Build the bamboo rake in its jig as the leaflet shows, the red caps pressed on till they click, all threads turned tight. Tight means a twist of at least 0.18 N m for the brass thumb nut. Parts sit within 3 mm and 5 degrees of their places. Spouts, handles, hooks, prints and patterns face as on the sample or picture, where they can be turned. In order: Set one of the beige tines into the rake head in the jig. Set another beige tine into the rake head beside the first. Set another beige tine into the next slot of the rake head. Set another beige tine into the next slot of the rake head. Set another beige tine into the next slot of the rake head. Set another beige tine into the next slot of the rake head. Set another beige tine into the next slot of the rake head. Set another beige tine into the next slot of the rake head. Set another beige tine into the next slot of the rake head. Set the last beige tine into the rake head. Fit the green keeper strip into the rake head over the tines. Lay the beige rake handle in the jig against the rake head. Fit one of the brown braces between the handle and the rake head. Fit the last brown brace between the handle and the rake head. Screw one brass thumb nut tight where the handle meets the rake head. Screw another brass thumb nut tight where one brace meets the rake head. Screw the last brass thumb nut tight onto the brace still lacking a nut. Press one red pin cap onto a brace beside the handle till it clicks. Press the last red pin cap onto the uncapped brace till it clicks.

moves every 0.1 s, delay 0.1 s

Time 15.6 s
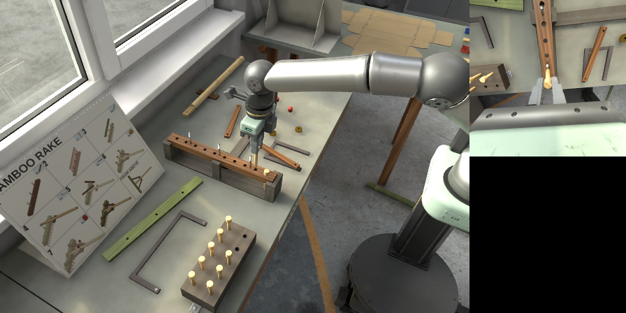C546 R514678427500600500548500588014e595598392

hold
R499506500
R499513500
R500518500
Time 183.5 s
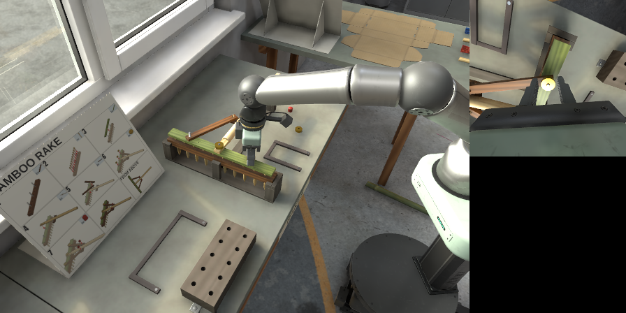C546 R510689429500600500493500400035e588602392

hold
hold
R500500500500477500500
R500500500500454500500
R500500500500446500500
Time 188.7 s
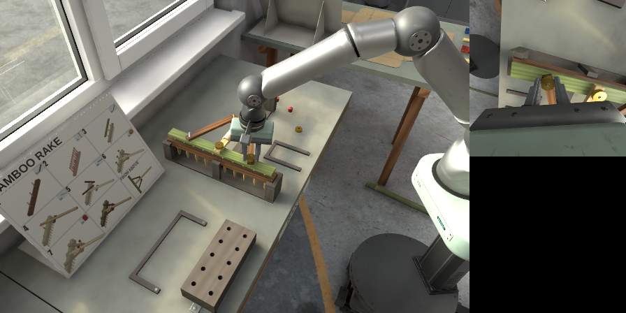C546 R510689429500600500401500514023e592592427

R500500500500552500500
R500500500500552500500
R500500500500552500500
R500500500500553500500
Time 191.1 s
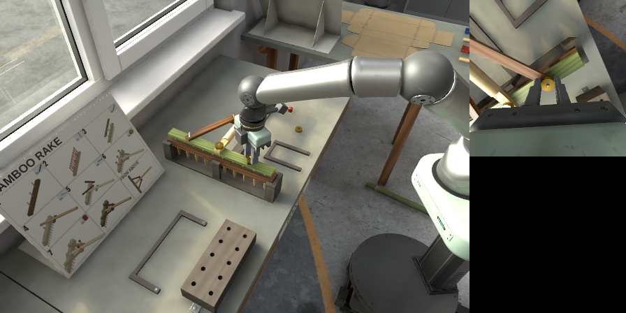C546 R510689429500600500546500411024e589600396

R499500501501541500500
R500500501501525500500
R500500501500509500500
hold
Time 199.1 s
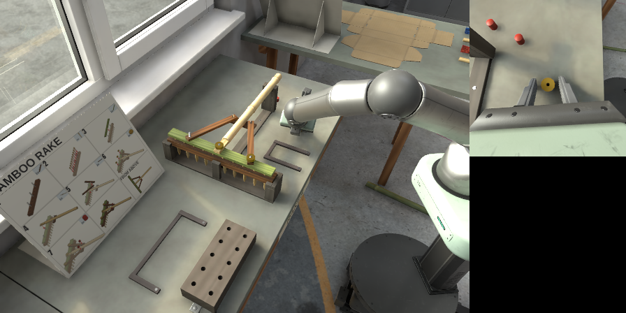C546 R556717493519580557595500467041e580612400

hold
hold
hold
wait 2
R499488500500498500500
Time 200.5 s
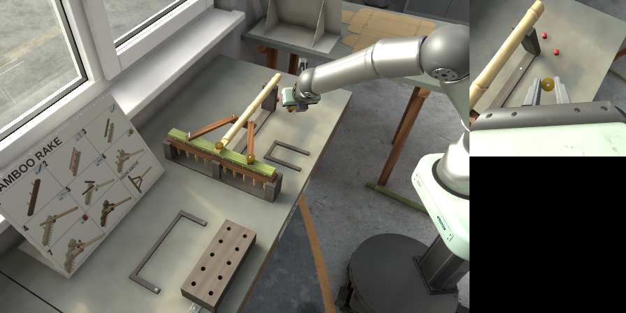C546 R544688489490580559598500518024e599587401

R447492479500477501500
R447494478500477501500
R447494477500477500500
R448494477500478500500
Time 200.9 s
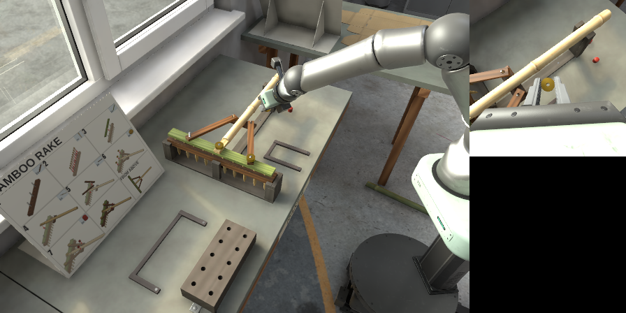C546 R521684480469580552586500551024e600586406

R448494477499478501500
R448494477499477501500
R449495477500477500500
R449495476500477500500
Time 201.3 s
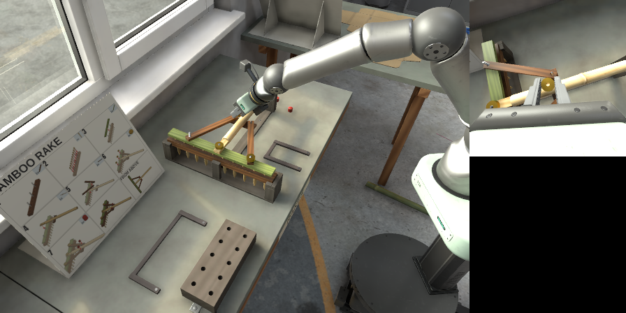C546 R498681470454580538563500577024e597588417

R449495476499478500500
R450495478499478500500
R453495478499479500500
R464496483499484501500
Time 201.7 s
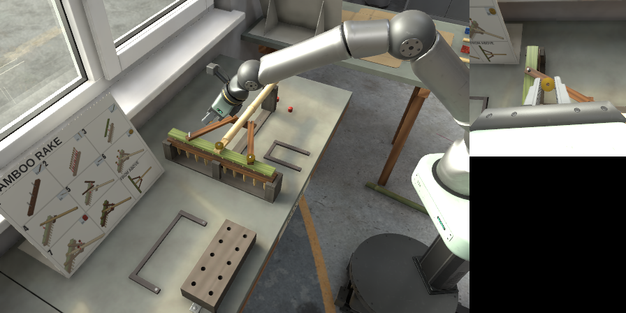C546 R475678459444580521534499594024e589596430

R475498488499489501500
R487500494500494500500
R496501499500498500500
hold
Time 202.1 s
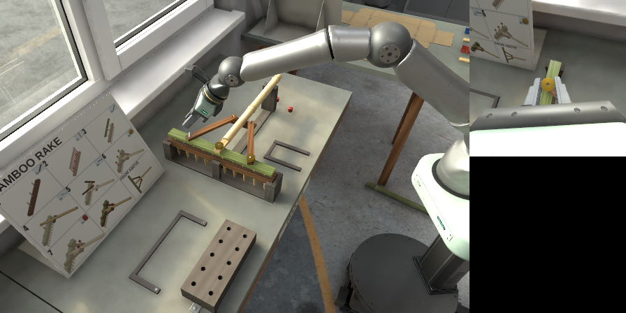C546 R463677454441580510516500599024e584605436

hold
R500508500
R501516500
R501518500
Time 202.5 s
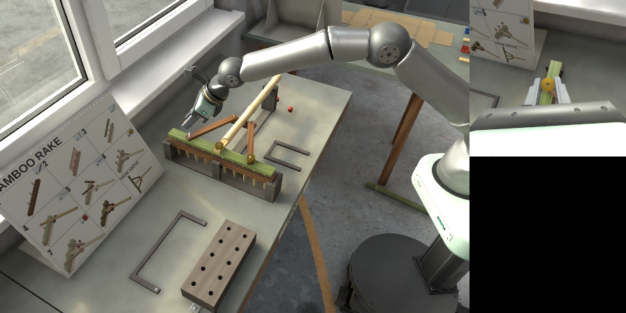C546 R463678454441580509516500599024e584605436

R500515500
R500512500
R500509500
R500506500
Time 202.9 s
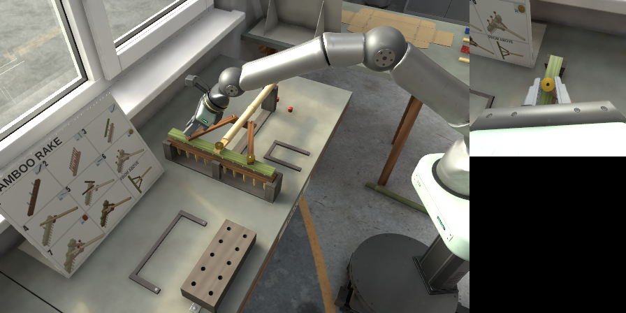C546 R463685454441580509516500599024e582607436

R500506500
R500504499
R500502500
hold
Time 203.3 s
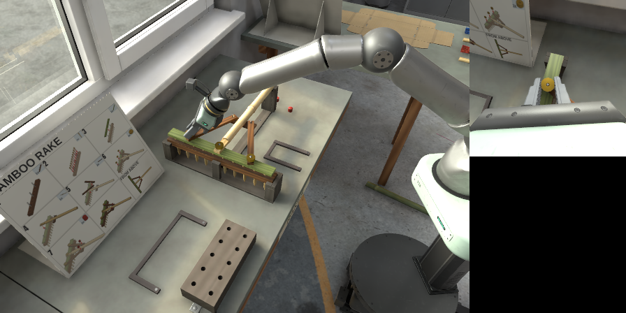C546 R463687454441580509516500599023e582608436

hold
R500502501500511500500
R501503501500524500500
R501503502500535499500
R501502503500541499500
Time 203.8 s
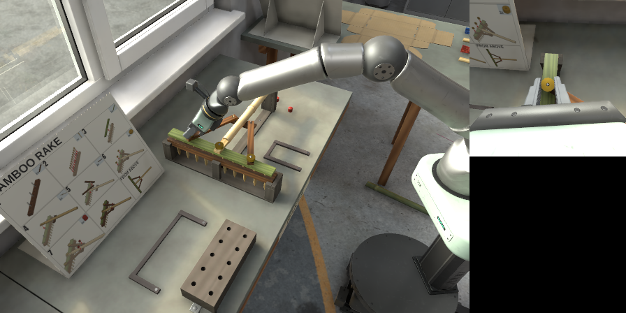C546 R463687454445580523539500592023e580608428

R500502502501538500500
R500501501501529500510
R500501501500516500504
hold
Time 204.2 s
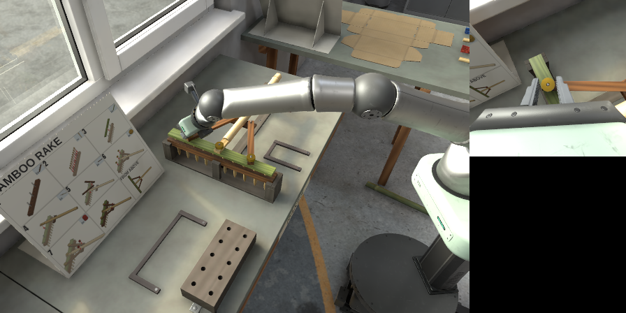C546 R464687454463580547578500562033e573621411

R499499500
R499500496
R503501493
R507500490
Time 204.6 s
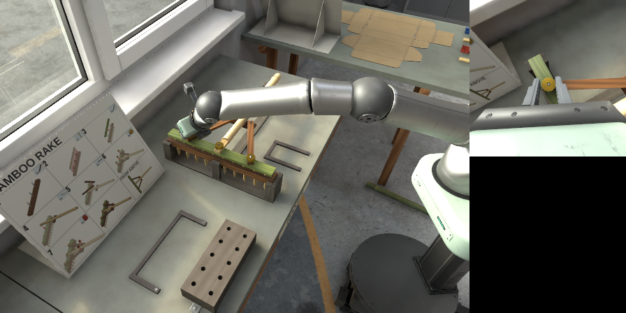C546 R464687454464580548579500561027e572623411

R508500494
R506499501
R500500508500501500500
R493500512
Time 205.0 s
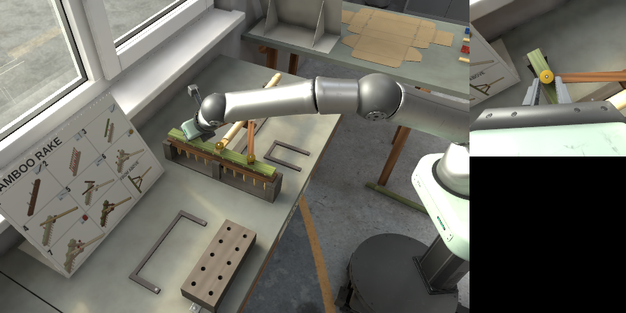C546 R466687452463580547579500561028e574619408

R491501515
R491501514
R492500507
R495501500
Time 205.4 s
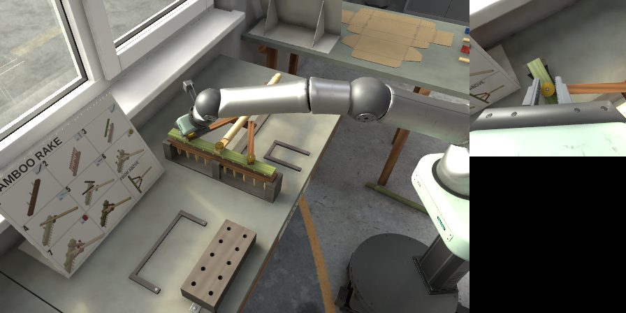C546 R462687457464580548580500561028e572625413

R500500492
R506500489
R509500487
R509500487
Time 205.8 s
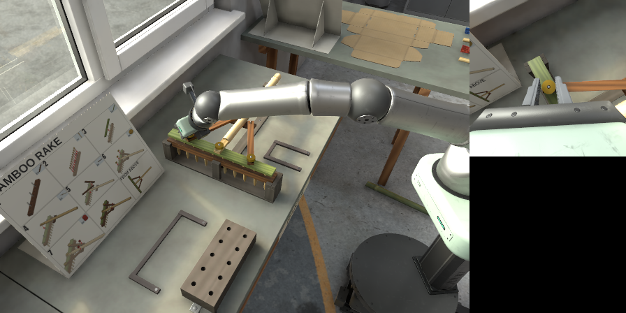C546 R463688455464580548580500560028e572625412

R508500493
R506499501
R500499509
R494500512
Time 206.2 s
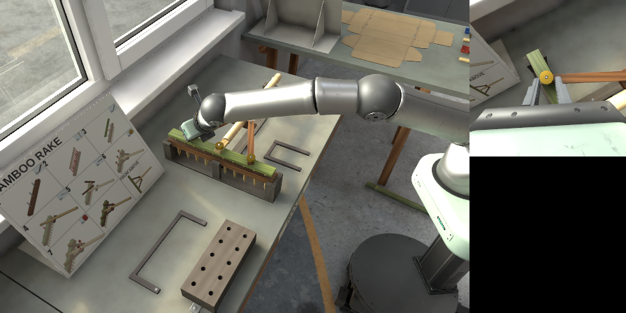C546 R466687452464580548580500561028e574620408

R491501514
R491501514
R492500507
R495500499
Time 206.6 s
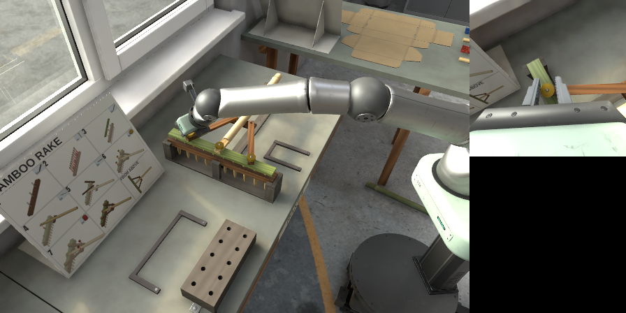C546 R462687457464580548580500560027e572625413

R500500492
R506501488
R509501485
R509500487
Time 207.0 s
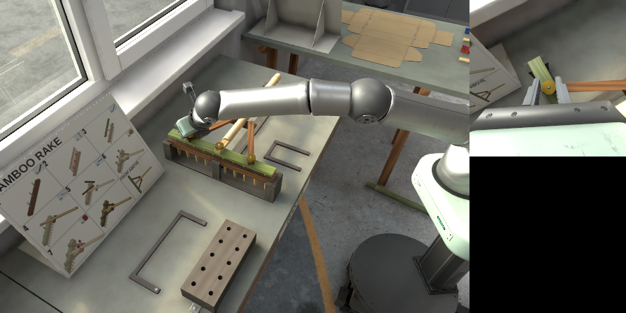C546 R463688454464580548580500560028e572625412

R508500493
R506499500
R500500508
R493500512
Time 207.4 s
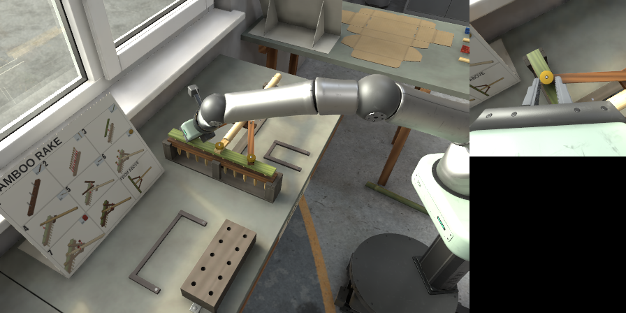C546 R466687452464580548580500561028e574620408

R491501514
R491501513
R492500507
R495500500
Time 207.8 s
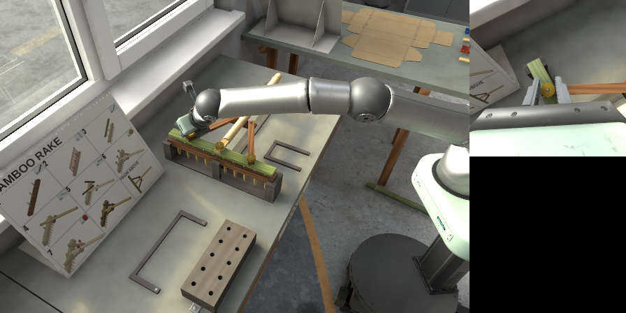C546 R462688457464580548580500561028e572625413

R500500492
R506500489
R505500491
hold
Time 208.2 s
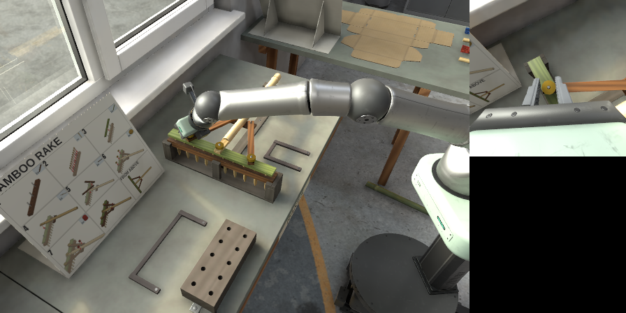C546 R463688455464580548580500560028e572625412

hold
R503499493
R507499489
R508499493
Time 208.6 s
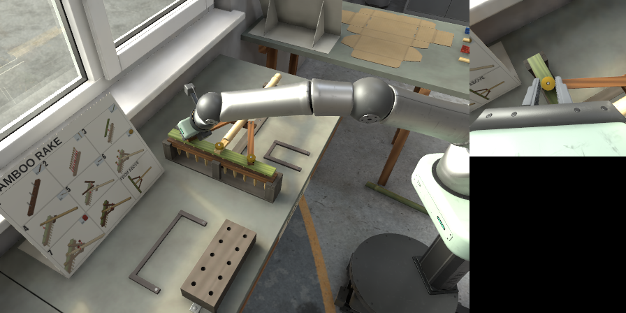C546 R464688453464580548580500560028e573623410

R506499501
R500500508
R493500512
R491500514
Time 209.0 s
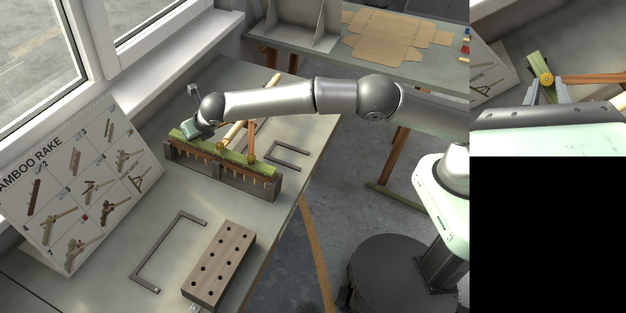C546 R465687453464580548580500561027e574620409

R491501513
R492501507
R494501499
R500499491
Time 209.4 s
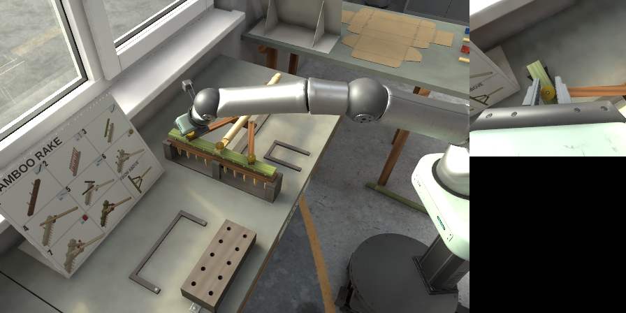C546 R462688458464580548580500560027e571626414

R506500488
R509500486
R509500487
R508499492
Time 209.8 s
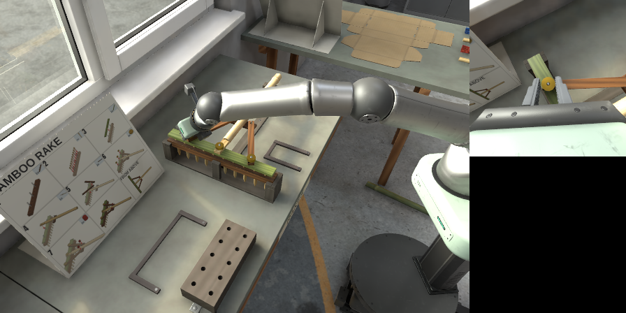C546 R464688453464580548580500560028e573623410

R506499500
R500500508
R494501512
R491501514
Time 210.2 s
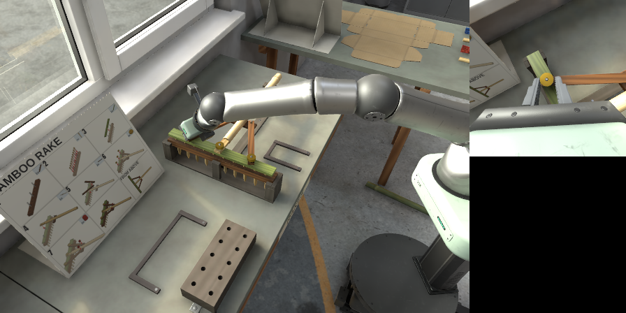C546 R465687453464580548580500561027e574620409

R491500514
R492500507
R494501498
R500500491
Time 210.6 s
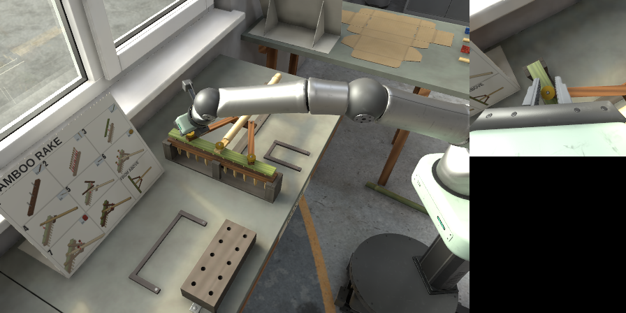C546 R462687457464580548580500560027e571626414

R507500489
R509500486
R509500487
R508500493
